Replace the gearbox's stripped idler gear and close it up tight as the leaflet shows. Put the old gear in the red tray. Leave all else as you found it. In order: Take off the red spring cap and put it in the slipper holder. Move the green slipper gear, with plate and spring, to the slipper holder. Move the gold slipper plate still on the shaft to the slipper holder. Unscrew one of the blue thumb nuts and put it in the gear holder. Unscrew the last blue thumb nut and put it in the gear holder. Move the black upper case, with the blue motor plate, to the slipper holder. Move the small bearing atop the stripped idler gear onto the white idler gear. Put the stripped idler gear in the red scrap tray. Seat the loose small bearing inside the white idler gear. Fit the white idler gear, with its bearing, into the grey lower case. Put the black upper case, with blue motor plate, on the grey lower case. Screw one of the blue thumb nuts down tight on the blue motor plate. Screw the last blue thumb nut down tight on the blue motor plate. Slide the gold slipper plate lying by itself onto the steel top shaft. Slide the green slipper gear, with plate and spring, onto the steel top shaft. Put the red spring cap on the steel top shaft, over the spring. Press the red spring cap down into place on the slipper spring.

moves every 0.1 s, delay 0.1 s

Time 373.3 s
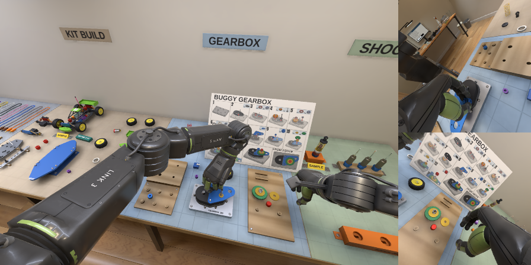C541 R580628324500600500521500598029t515525624i524569626m506569625r490540566l479539559e629556251 L512641340501600501582499558009t516465623i523442624m505440625r490460560l479460554e471572318

L497499500501555500500t501480492i498507497m500509496l500500498
L497499500500555500500t502479492i498507497r500499498l500499498
L497499499500555500500t502479491
L497499499501555500500r499499498l500499499
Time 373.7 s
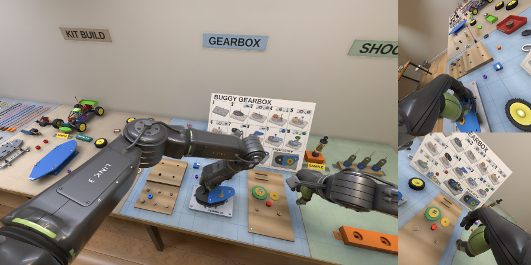C541 R580628324501600500521500598029t515525624i524569626m506569625r490540566l479539559e629556252 L512641340501600500599499490008t516465623i523443624m505441624r490459558l479460552e468567320

L497499499501556500500
L497498500501556500500
L497498500500555499500t498479491i499508497r500498499l500499500e466484505
L498498500500554499500e460489504
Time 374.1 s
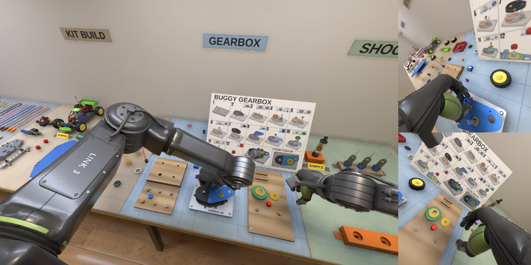C541 R580628324500600500521500598029t515525624i524569626m506569625r490540566l479539559e629556252 L512641340500600500560500420008t518465623i523442624m505442624r490458556l478459551e458559323

L498498499501555499500
L498497499501555499500
L499498498500555499500t496480492
L499498498500553499500e460493495
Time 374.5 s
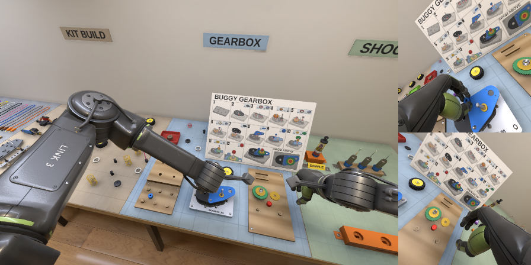C541 R580628324501600500521500598029t515525624i524569626m506569625r490540566l479539559e629556251 L512641340499600500474499404007t519464623i523441625m505442624r490457556l478458551e438551323

Re500501500 L499497498500545498500e464503494
L499497498500532498500t494481492i498511496e475506495
L500497498500518498500
Lt492482492
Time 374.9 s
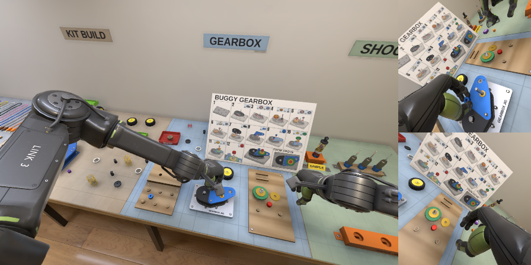C541 R580629324501600499521500598029t515525624i524569626m506569625r490540566l479539559e630556251 L512642340499600500427499431007t520463623i524440625m505442624r490457556l478458551e429553321

hold
L499499499500500500500t491483493m501508496
hold
hold
